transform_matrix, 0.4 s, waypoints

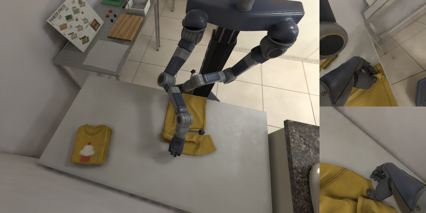R 645 -144 37, -3 0 -100, 100 -6 -3, 34, tips 15 23 124, 21 71 125, 4 72 125, -13 72 122, -28 74 109. L 267 -235 24, 0 0 -100, -8 100 0, 0, tips 15 -42 123, 22 -56 125, 4 -56 124, -12 -51 121, -28 -53 109. Base. Camera 825 -191 943, -42 -13 -90, -25 97 -3
right matrix: 0.056 0.998 -0.031 0.645 0.998 -0.056 0.004 -0.144 0.003 -0.031 -1.000 0.037; gripper: 0.034; thumb: 0.015 0.023 0.124; index: 0.021 0.071 0.125; middle: 0.004 0.072 0.125; ring: -0.013 0.072 0.122; little: -0.028 0.074 0.109
left matrix: -0.997 -0.083 -0.004 0.267 -0.083 0.997 0.004 -0.235 0.004 0.004 -1.000 0.024; gripper: 0.000; thumb: 0.015 -0.042 0.123; index: 0.022 -0.056 0.125; middle: 0.004 -0.056 0.124; ring: -0.012 -0.051 0.121; little: -0.028 -0.053 0.109
base: 0.000 0.000 0.000

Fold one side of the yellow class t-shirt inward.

right matrix: 0.054 0.998 -0.030 0.645 0.999 -0.054 0.004 -0.143 0.002 -0.030 -1.000 0.025; little: -0.027 0.073 0.109
left thumb: 0.017 -0.052 0.119; index: 0.021 -0.049 0.123; middle: 0.004 -0.054 0.123
